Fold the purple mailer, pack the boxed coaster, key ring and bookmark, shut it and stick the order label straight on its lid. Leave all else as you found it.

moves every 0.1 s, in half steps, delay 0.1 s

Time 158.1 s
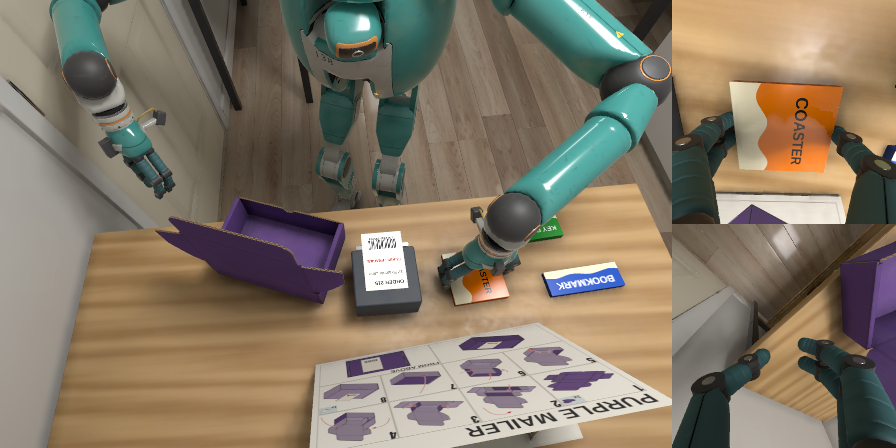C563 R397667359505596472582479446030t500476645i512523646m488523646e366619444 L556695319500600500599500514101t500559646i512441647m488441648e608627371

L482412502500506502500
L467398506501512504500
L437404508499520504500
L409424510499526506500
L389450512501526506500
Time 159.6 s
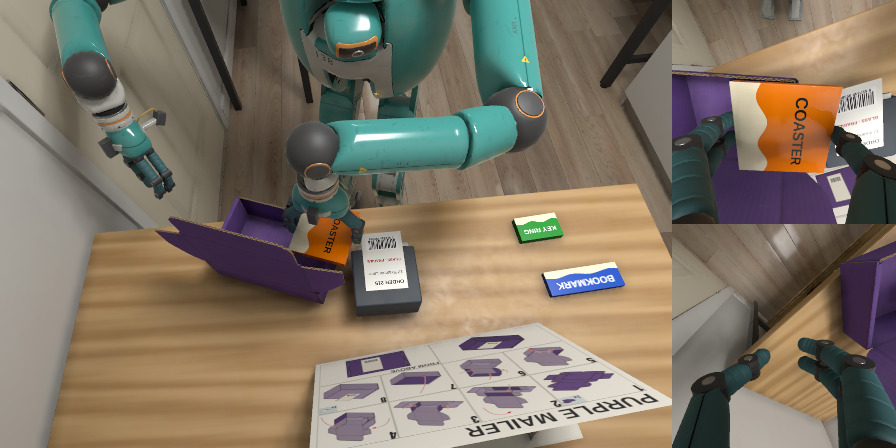C563 R397667359505596472582480446030t500476645i512523646m488523646e366619444 L481666331498600500596502472100t500558646i512441647m488441647e553621351

L384520509
L428514507498502498500
L476504503
hold
hold
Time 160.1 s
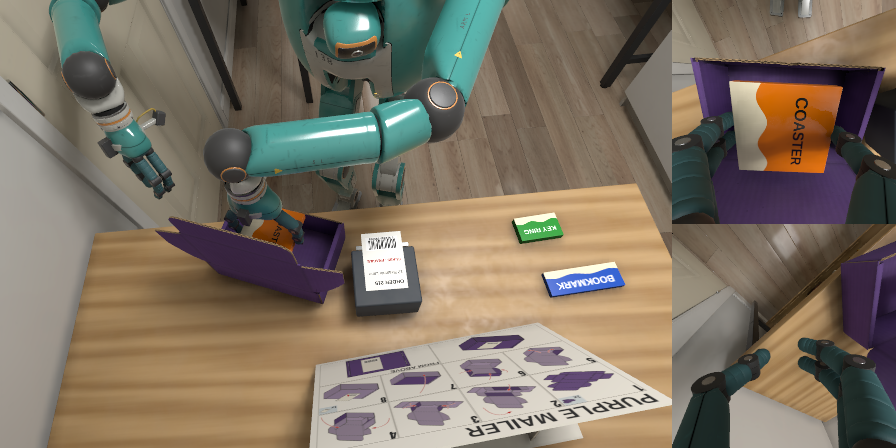C563 R397667359505596472582479446030t500476645i512523646m488523646e366619444 L458670333501600500595499470100t500558646i512441647m488441647e528620356

hold
hold
L500536502500500502500
L503572506
L503586506
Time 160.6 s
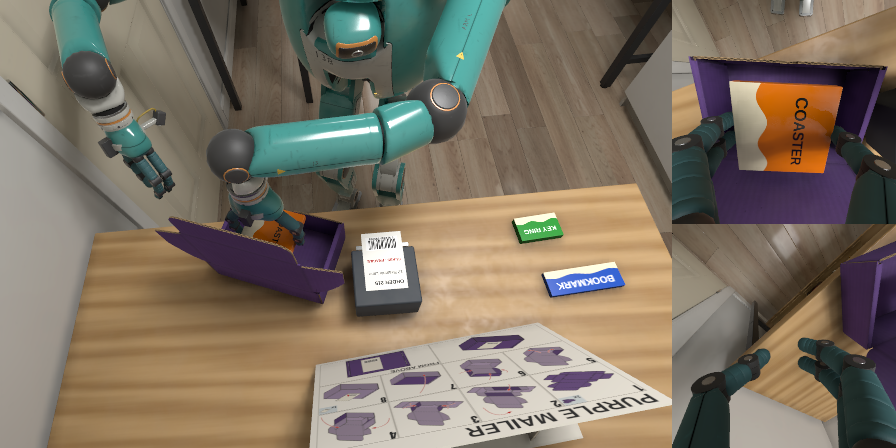C563 R397667359505596471582479446030t500476645i512523646m488523646e366619445 L458673332500600499595500470100t500558646i512441647m488441647e529621356

L498576500
L498562500
L500544500e497514504
L500532500
L500526500
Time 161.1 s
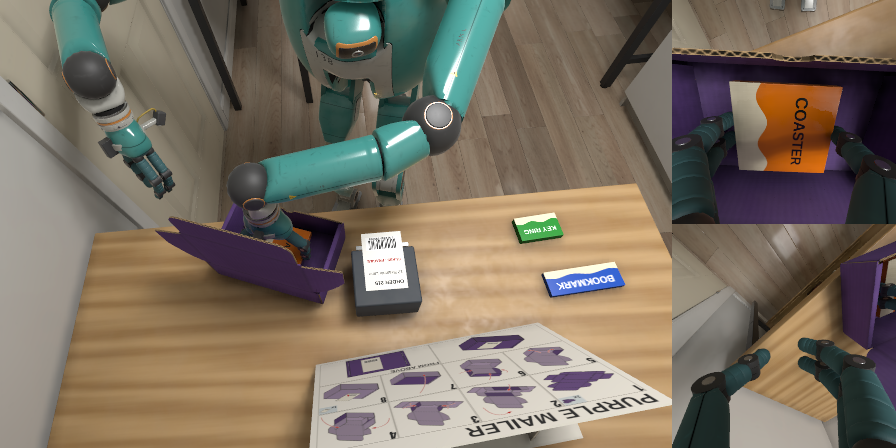C563 R397667359505596472582479446030t500476645i512523646m488523646e366619444 L458692333500600500595500470100t500558646i512441647m488441647e529631358

L500516502
L500508500502498500500
hold
hold
L500500500500500500500
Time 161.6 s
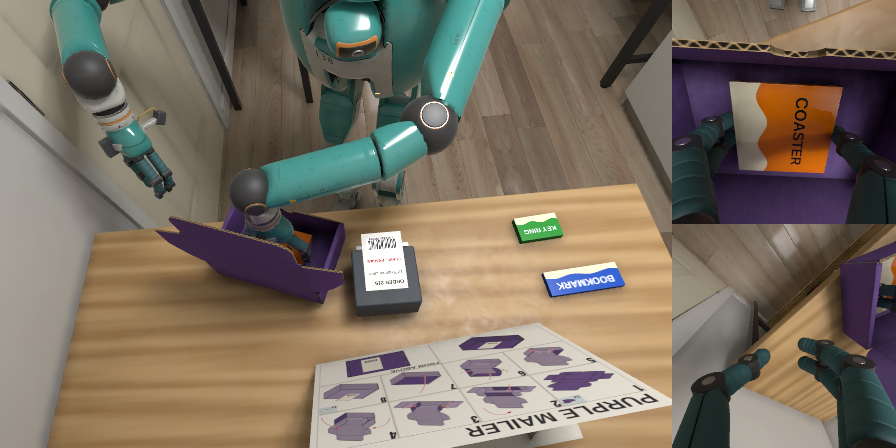C563 R398667359505596472582479446030t500476645i512523646m488523646e366619445 L458694333500600500596500470100t500559646i512441647m488441647e528632359

hold
hold
hold
hold
hold
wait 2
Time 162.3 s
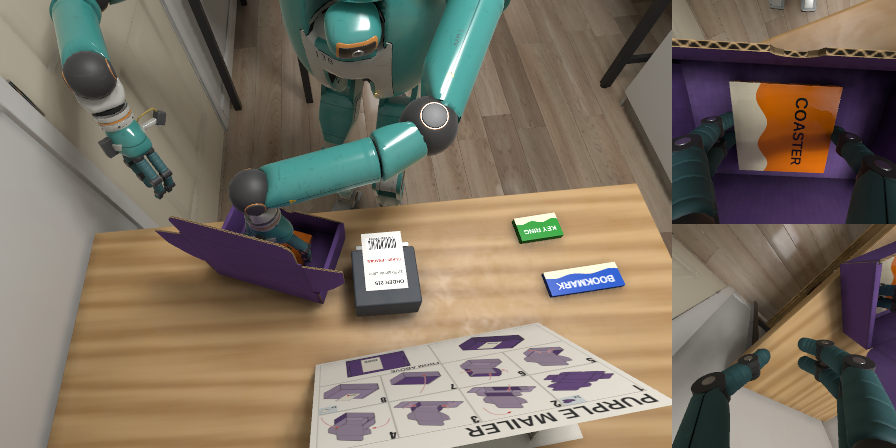C563 R397667359505596472582479446030t500476645i512523646m488523646e366619444 L458694333500600500596500470101t500559646i512441647m488441647e528632359

Lm500506501
Lt500496500i500503500m500503500
Lt500501500i500499500m500499500
Lt500502500i500498500m500498500
Lt500499500i500501500m500501500
Lt500501500i500499500m500499500
Lt500502500i500498500m500498500
Lt500503500i500497500m500497500
Li500498500m500498500
Li500501500m500500501
Lt500499500m500501500
Lt500503500i500498500m500498500
Li500497500
Li500496500
Lm500498500
L500484500t500501500
